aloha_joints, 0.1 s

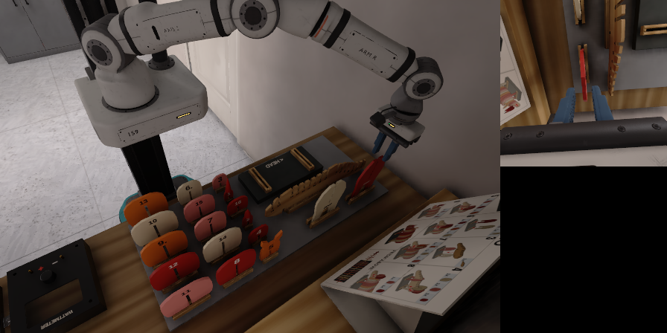R joints -42 66 45 0 68 132, 610 496 965, 0 0 -100, -100 1 0, 24. Torso joints 591. Base. Camera 853 -107 1495, -55 38 -74, 55 84 3
[-0.734, 1.156, 0.786, 0.000, 1.195, 2.311, 0.22, 0.591, 0.000, 0.000, 0.000]

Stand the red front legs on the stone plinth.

[-0.735, 1.166, 0.796, 0.001, 1.175, 2.312, 0.22, 0.591, 0.000, 0.000, 0.000]
